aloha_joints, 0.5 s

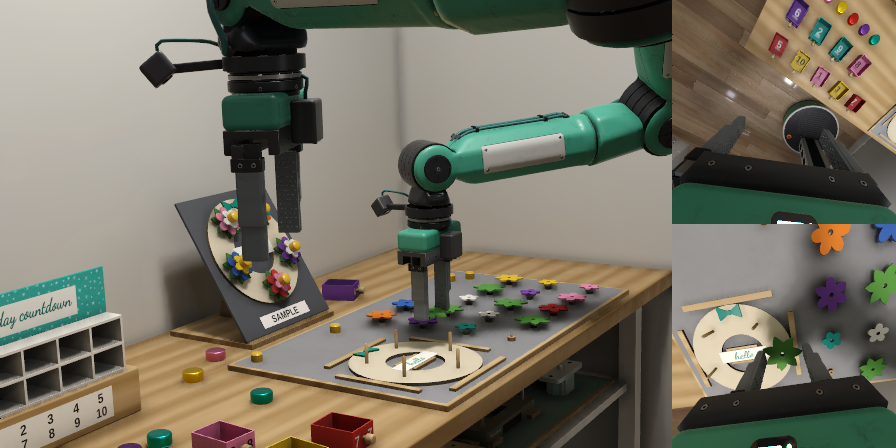R joints -3 29 -24 101 25 -85 49, 402 -280 71, 0 0 -100, -39 -92 0, 53. L joints 30 63 -44 116 64 -91 43, 467 363 310, 0 0 -100, 0 -100 0, 110. Torso joints 945. Base. Camera 236 1247 483, 19 -96 -18, -98 -19 -4
[0.525, 1.097, -0.773, 2.027, 1.123, -1.583, 0.744, 1.00, -0.058, 0.506, -0.425, 1.757, 0.432, -1.487, 0.861, 0.48, 0.945, 0.000, 0.000, 0.000]

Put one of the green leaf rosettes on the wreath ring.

[0.524, 1.099, -0.772, 2.030, 1.124, -1.582, 0.746, 1.00, 0.066, 0.431, -0.457, 1.635, 0.406, -1.498, 0.849, 0.45, 0.945, 0.000, 0.000, 0.000]
